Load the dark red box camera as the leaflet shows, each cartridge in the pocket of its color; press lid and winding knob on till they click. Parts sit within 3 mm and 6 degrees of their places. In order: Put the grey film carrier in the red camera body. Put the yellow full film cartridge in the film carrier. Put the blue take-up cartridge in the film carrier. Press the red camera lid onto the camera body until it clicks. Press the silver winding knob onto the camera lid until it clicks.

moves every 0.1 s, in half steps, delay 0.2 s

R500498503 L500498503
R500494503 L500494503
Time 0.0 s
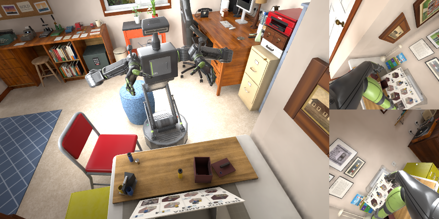C544 R461617420571511430429513431096t515488623i521606624m504606625r487607622l472604602e378640473 L540630440457521412411474537096t515512623i521394624m504394625r487393622l472396602e596645527

R500484503e500486500 L500484503e500486500
R500468503e500470500 L501470502e500472500
R500456503e500460500 L501456502e500460500
R500448503e502456499 L500450503e499456498
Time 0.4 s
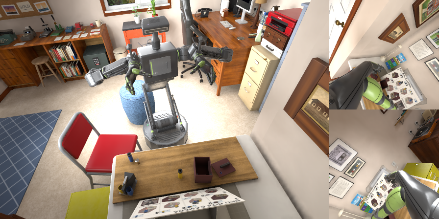C544 R461613420571511430429513431096t515488623i521606624m504606625r487607622l472604602e378637473 L540626440457521412411473537096t515512623i521394624m504394625r487393622l472396602e596642527

R500446503e503454498 L500446503e499454498
R500450503e502454499 L500448503e499454498
R500456503e500456500 L500454503e500456500
R500456503e500458500 L500456503e500456500
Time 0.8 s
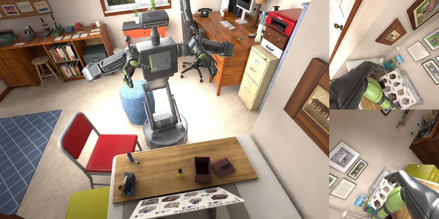C544 R461602420571511430429513431096t515488623i521606624m504606625r487607622l472604602e378626473 L540615440457521412411473537096t515512623i521394624m504394625r487393622l472396602e595632526

R500456503e500458500 L500458503e500458500
R500456503e500458500 L500456503e500458500
R500458503e500460500 L500458503e500460500
R500458503e502460499 L500458503e500460500
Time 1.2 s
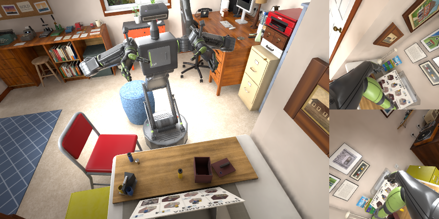C544 R461593420571511430429513431096t515488623i521606624m504606625r487607622l472604602e378617473 L540606440457521412411473537096t515512623i521394624m504394625r487393622l472396602e595622526

R500458503e502460499 L500458503e500460500
R500462503e500462500 L500462503e501462502
R500474503e497470500 L500474503e501472502
hold
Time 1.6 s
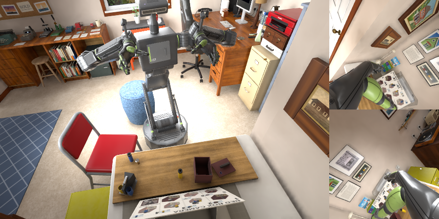C544 R461584420571511430429513431096t515488623i521606624m504606625r487607622l472604602e378608473 L540598440457521412411473537096t515512623i521394624m504394625r487393622l472396602e596613527

hold
hold
hold
hold
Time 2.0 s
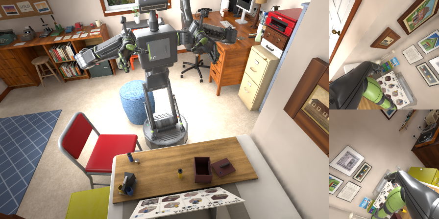C544 R461583420571511430429513431096t515488623i521606624m504606625r487607622l472604602e377607473 L540597440457521412411473537096t515512623i521394624m504394625r487393622l472396602e596612527

hold
R502498503
R508502504502496496500
R514506505505492494500
R519510506509490489500
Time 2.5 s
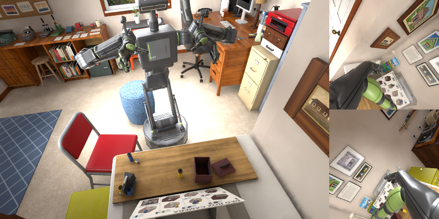C544 R462584420572511431430514430096t515488623i521606624m504606625r487607622l472604602e378607473 L540596440457521412411473537096t515512623i521394624m504394625r487393622l472396602e596612527

R526514508511486485500
R531518512515482479500
R536520516520478476500e504528492
R540522521522476472500e504532492
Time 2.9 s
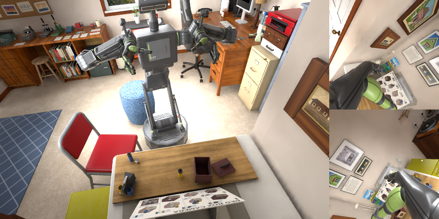C544 R468587422579508440440528425096t515488623i521606624m504606625r487607622l472604602e378609472 L540596440457521412411473537096t515512623i521394624m504394625r487393622l472396602e596612527

R542522524525474467500e501534494
R544518527530472463500e503540493
R545516531534470458500
R543512538538470453500
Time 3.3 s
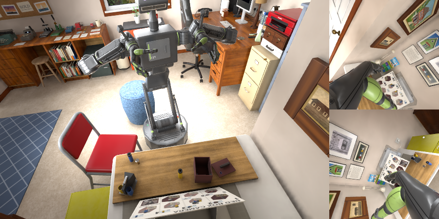C544 R478592427590496457466555424096t515488623i521606624m504606625r487607622l472604602e379617470 L540596440457521412411473537096t515512623i521394624m504394625r487393622l472396602e596612527

R538504542544470448500e502548499
R531498542549468445500e501556502
R522490541553468440500e502554506
R513480538557470436500e497556510
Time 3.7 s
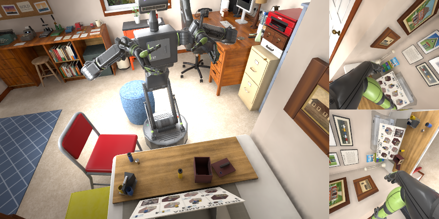C544 R486592435592471473509582444096t515488623i521606624m504606625r487607622l472604602e379627470 L540596440457521412411473537096t515512623i521394624m504394625r487393622l472396602e596612527

R499472533561470434500e499560513
R483464525565470430500e496564518
R466458515569472428500e496564522
R450456502572474425500
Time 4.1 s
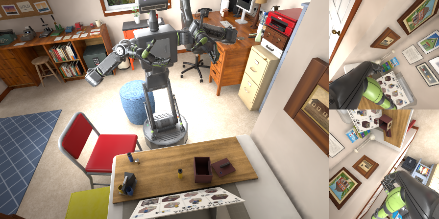C544 R486586442574440471561579491096t515488623i521606624m504606625r487607622l472604602e379640473 L540596440457521412411473537096t515512623i521394624m504394625r487393622l472396602e596612527

R432458488572474423500
R416464472572476418500 L500498503
R399472460572478415500
R382484450571478414500
